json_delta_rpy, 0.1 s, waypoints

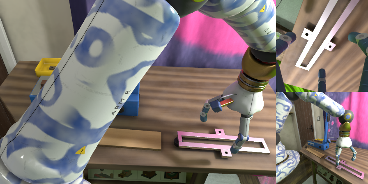R 413 -336 63, 0 5 -100, 99 16 0, 112, tips 0 -64 147, 55 32 147, -55 32 146. Base. Camera -34 -162 527, 75 12 -65, 18 -98 3

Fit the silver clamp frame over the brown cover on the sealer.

{"arm": {"position": {"x": 0.1, "y": 0.0, "z": -9.0}, "rotation": {"roll": -0.3, "pitch": -0.2, "yaw": 0.0}, "grip": 0.78, "thumb": {"thumb_x": 0.0, "thumb_y": 0.3, "thumb_z": 0.0}, "index": {"index_x": 0.6, "index_y": 0.2, "index_z": -0.2}, "middle": {"middle_x": 0.0, "middle_y": -0.4, "middle_z": -0.1}}, "base": {"forward": -0.1, "left": 0.0, "turn_left": 0.0}}
